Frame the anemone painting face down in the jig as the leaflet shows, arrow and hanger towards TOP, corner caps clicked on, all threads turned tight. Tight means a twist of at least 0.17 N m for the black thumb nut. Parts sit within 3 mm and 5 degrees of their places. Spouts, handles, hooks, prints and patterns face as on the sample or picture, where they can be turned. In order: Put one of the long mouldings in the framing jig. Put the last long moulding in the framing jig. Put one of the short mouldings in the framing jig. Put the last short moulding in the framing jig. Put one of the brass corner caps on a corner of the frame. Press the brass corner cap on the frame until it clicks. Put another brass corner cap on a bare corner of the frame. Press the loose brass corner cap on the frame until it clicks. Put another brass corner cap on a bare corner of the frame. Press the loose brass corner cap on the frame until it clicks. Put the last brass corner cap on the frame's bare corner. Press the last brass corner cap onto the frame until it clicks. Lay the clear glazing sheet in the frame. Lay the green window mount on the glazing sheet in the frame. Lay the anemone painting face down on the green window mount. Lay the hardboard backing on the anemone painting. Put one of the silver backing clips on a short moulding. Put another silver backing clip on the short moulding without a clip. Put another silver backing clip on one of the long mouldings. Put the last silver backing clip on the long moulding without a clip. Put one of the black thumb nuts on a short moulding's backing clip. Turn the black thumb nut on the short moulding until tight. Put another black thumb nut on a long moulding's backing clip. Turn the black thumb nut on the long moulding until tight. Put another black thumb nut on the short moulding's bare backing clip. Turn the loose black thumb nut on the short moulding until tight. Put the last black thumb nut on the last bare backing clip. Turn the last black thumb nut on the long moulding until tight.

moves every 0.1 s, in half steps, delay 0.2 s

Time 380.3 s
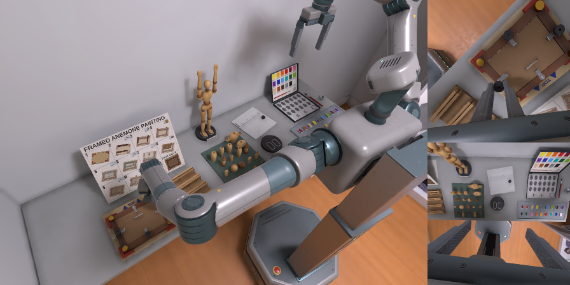C550 R594636491500600500588500547128e676587509 L449761377500600500400500498023e494654316

L501546514
L501550510
L502544504
L502534500
L502526498
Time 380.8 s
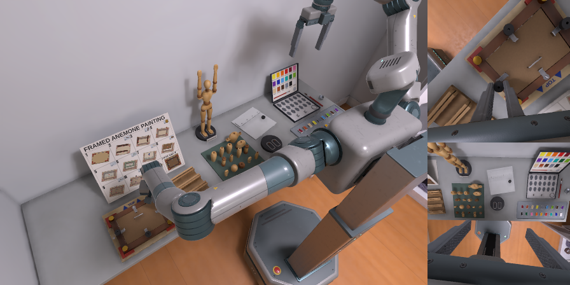C550 R594636491500600500588500547128e676587509 L449768379500600500400500498023e492657319

L502520498
hold
hold
hold
hold
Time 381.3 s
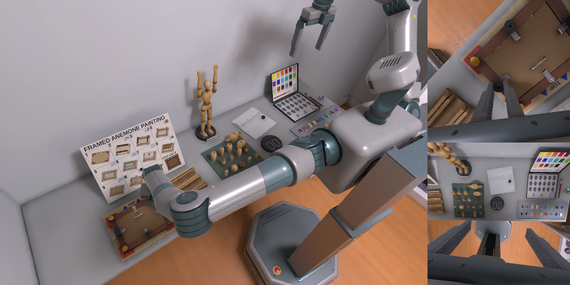C550 R595636491500600500588500547128e676587509 L449773379500600500400500498023e490659321

L502502500500546500500
L502500500500592500500
L502500500500630500500
L502498500500646500500e500506498
L502498500500652500500
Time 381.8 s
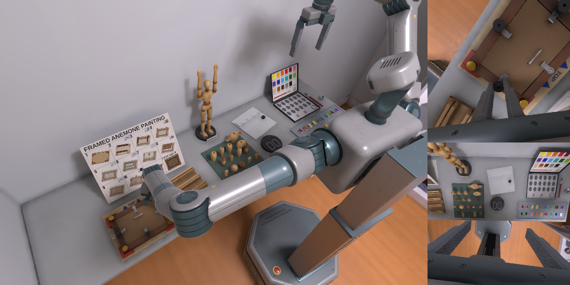C550 R595636491500600500588500547128e676587509 L449773379500600500403500523023e490659321

L502498500500654500500
L502498500500656500500
L502498500500654502500
L502498500500654500500
L502498500500654500500
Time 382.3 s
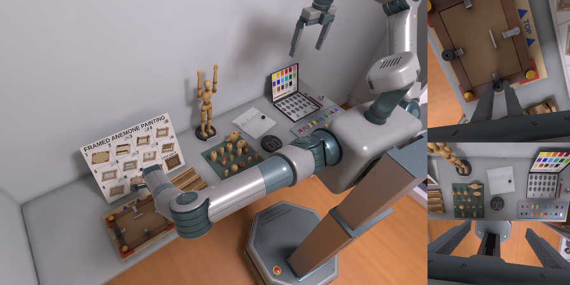C550 R594636491500600500588500547128e676587509 L449773379500600500469500595023e490659321

L502498500500654500500
L502498500500654500500e500506498
L502498500500654500500
L502498500500654500500
L502498500500654500500
